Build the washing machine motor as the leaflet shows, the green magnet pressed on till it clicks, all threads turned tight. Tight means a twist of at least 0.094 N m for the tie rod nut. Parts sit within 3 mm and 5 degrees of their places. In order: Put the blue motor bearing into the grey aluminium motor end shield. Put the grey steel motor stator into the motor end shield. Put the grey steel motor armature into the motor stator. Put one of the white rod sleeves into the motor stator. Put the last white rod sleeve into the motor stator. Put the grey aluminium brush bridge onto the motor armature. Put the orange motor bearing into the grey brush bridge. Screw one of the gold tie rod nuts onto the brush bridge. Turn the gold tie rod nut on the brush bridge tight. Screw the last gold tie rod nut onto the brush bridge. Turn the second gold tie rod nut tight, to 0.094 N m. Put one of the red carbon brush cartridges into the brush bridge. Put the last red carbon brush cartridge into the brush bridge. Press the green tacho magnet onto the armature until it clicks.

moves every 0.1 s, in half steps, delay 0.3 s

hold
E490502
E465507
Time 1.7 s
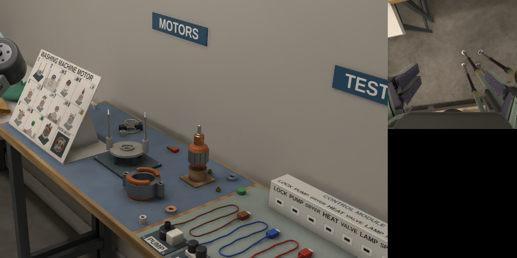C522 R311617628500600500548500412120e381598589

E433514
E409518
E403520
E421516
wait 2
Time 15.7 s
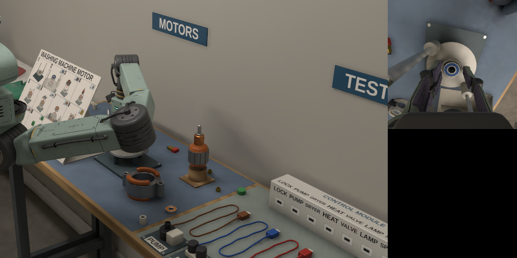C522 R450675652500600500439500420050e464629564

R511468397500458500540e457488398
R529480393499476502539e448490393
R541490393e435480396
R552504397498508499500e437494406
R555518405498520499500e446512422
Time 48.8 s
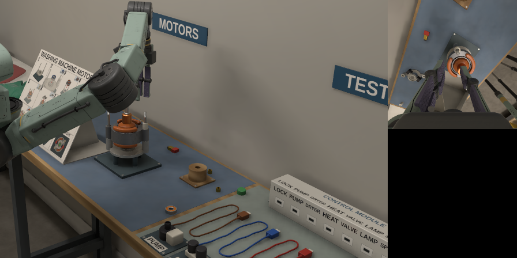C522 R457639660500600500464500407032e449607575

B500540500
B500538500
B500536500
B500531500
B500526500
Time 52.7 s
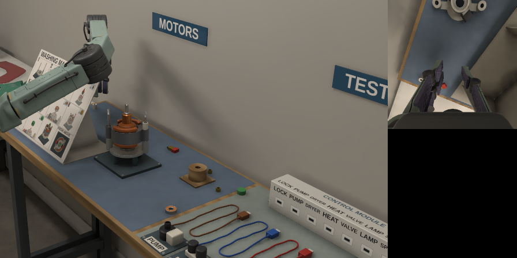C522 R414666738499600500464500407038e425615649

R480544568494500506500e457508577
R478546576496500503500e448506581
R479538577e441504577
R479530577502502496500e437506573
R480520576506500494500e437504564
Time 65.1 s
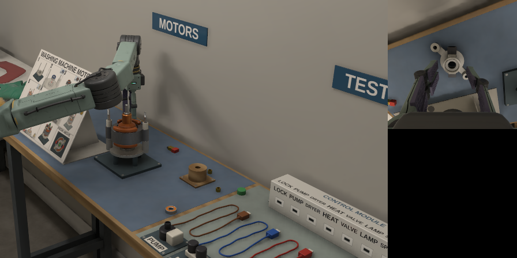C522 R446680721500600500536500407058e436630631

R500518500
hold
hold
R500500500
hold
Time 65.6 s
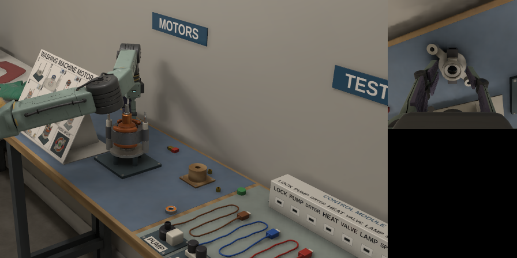C522 R446687721500600500536500407058e437632631

R500500500500500500460
R500500500500500500460
R500500500500500500460
R500500500500500500460
R500500500500500500460
R500500500500500500490
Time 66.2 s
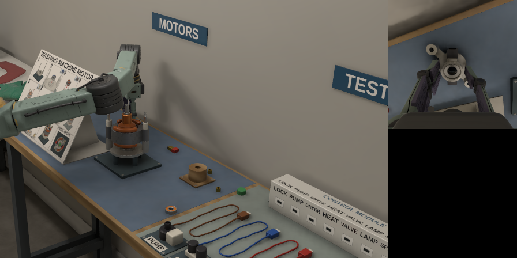C522 R446687721500600500536500407043e437632631

R500500500500500500490
R500500500500500500490
R500498500
R499482497500502500500
R499462488500506500500
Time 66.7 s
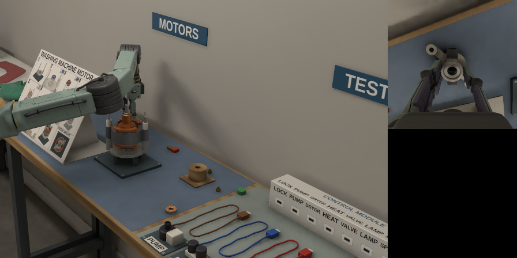C522 R446687721500600500536500407042e437632631

R502438467500514500500
R503424443500522500500
R503414425499524502500
R505410414499524502500
R505412410497524501500
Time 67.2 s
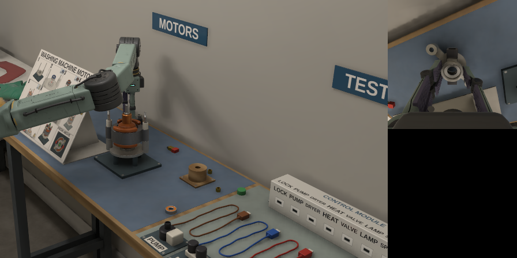C522 R446675714500600500527500404042e436626625

R504412407498526499500e475448423
R506410408500526500500e471450426
R506412408499526502500e469456430
R507416406499532502500e466458432
R507424402497542501500
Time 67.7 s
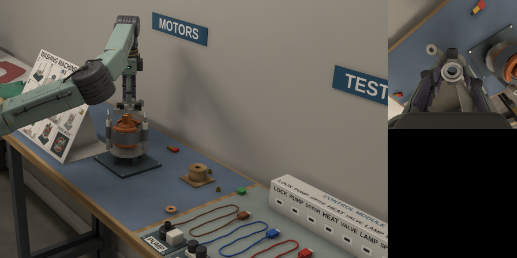C522 R447652691501600501505501400042e431614604

R506432395497560501500
R507444393499574502500e457476423
R505466410500576500500e473500436
R503486425499574502500e489520449
R504508450499562502500e494522460
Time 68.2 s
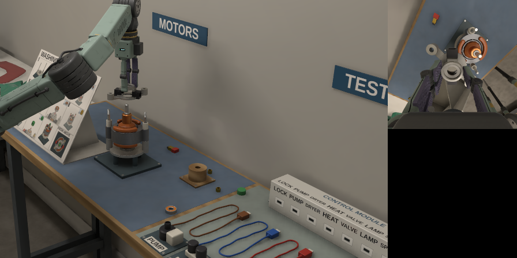C522 R449633665500600500461500408042e421604585

R502526471499546502500
R501534489498524499500
R501534498
R500522500
R500508500
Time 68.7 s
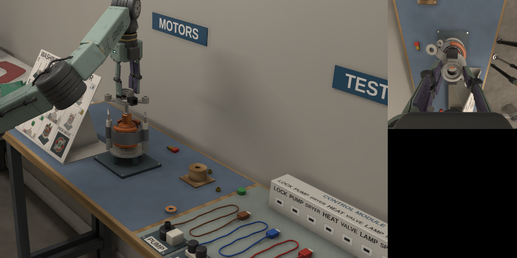C522 R450636653500600500423500437042e419608575

hold
hold
R500508500
R501518498
R501522498502502501500
R500518500
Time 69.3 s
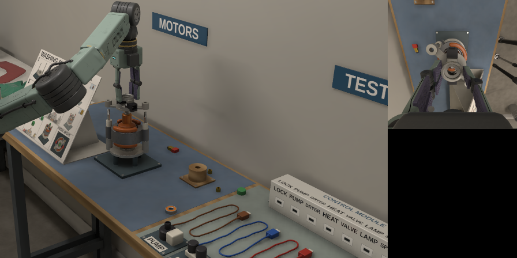C522 R450639653500600500423500437042e419609574

R500516500
R500516500
R500510500
hold
hold
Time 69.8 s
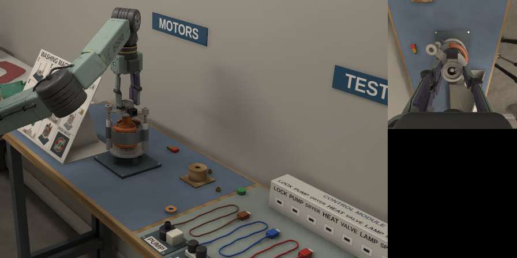C522 R450644653500600501422500437042e420612572

R500514500
R500528500
R500530500
R500522500
hold
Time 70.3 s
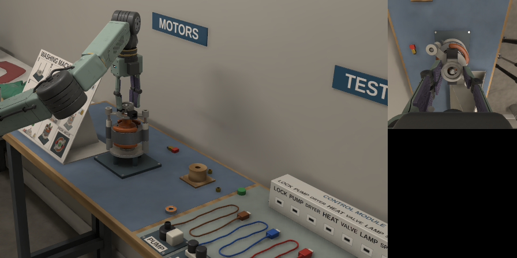C522 R450646653500600501422500437042e420613572

hold
R500504500500500500510
hold
hold
hold
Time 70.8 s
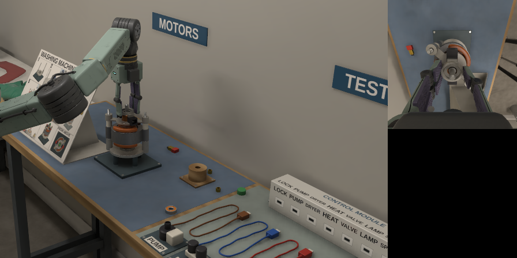C522 R450650653500600501422500437042e421615571

hold
hold
R500482500
R503466495500504500500
R515460476498514499500
R530466452500524500500
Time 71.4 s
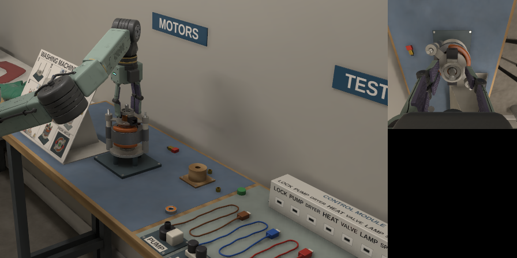C522 R450651653500600501422500437053e420615571

R545478427500530500500
R558490408500528500500
R560510398500522500500e484528458
R556530398500512500500
R551548403
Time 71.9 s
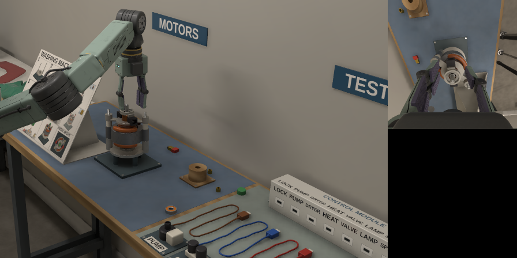C522 R457642641500600501412500452053e416613566

R548560405498496499500e477528458
R544568408498490499500e471520460
R540570412498486499500e470510466
R539574410498486499500e475524466
R539574410498486499500e483540468
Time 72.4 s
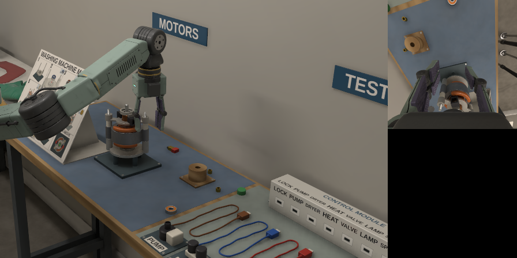C522 R472653616500600501410500457053e410622554

R538576411498484499500e488548471
R536576415500484500500e490544477
R533570425501486498500
R527558440499488497500
R520544458498490499500
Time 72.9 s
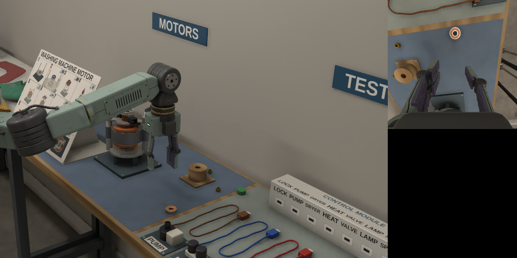C522 R482672592499600500416499445053e406631547

R510534473498492499500
R506516489
hold
hold
hold
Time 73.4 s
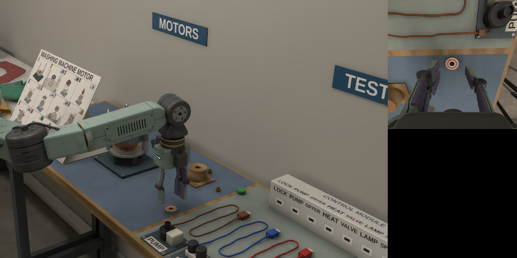C522 R488685580500600500422500438053e406637544

R499516502500498500493
R499530502
R499534502
R500524500
R500514500
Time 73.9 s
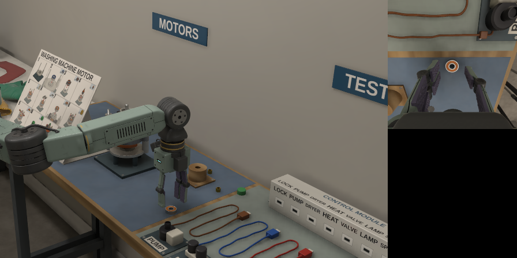C522 R488688580500600500422500437046e406639544

hold
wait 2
R500500500500500500460
R500500500500500500460
R500500500500500500460
R500500500500500500460
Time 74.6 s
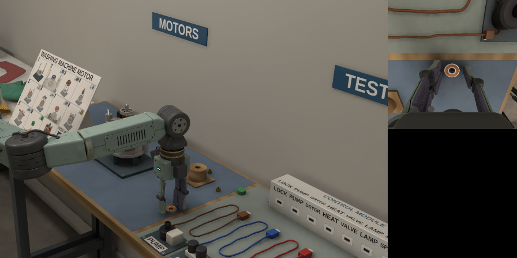C522 R488692580500600500422500437046e405640544

R500500500500500500465
hold
hold
hold
R499488502
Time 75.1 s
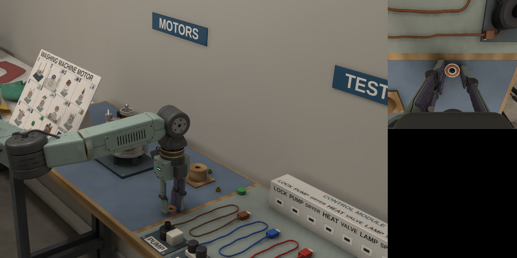C522 R488692580500600500422500437030e405640544

R498470504
R492446516
R481422535
R473404551499498502500
R469398558
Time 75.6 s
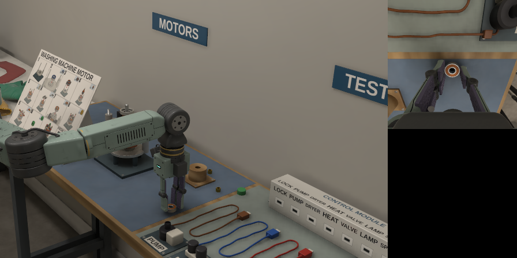C522 R487688581500600500422500437030e405637544

R466396564500498500500
R465398565
R464400569502498501500
R463410571
R459426582
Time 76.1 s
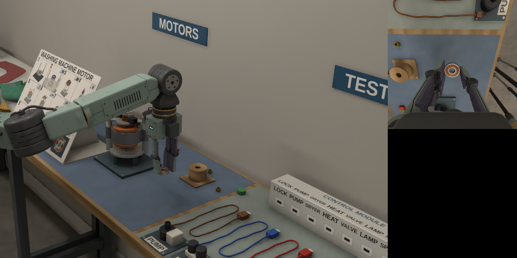C522 R479662595501600499423500436030e406623549

R454442596e524478535
R448458606e535490541
R447468610e537496542
R446476611500502500500e536488548
R444480615e535484554
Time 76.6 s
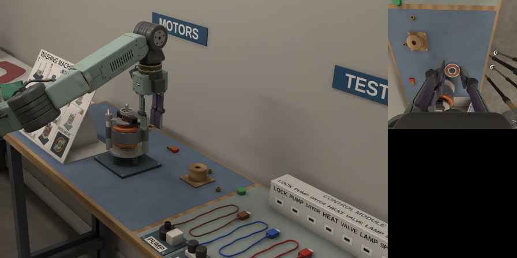C522 R468642617500600500424500436030e410615558

R448486606502502501500e534486556
R457492590502502501500e527490551
R468500569e520490540
R480512542
R491516518502502501500
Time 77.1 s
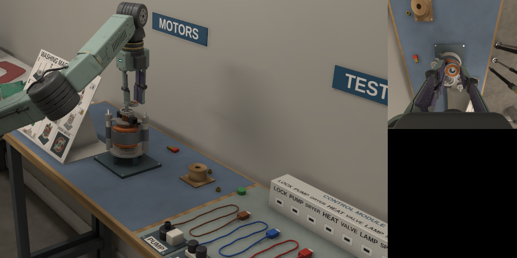C522 R454637645500600500423500437030e419611572

R497510505
hold
hold
hold
R501510498
